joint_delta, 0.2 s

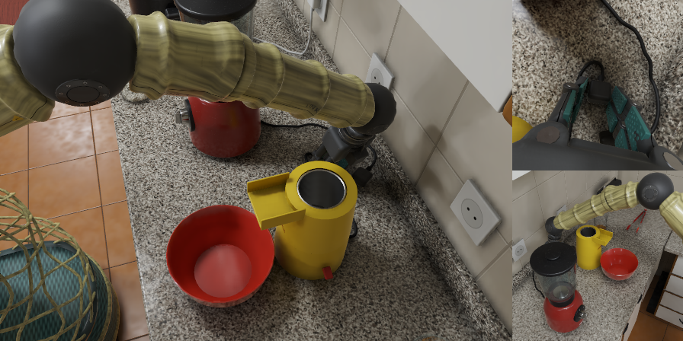R joints 122 12 13 70 -1 -56 77, 920 -208 36, -4 29 -96, 99 17 1, 44. Torso joints 600. Camera 580 -730 788, 19 58 -79, 95 -30 1

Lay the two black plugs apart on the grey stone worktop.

R500500500501500501500500
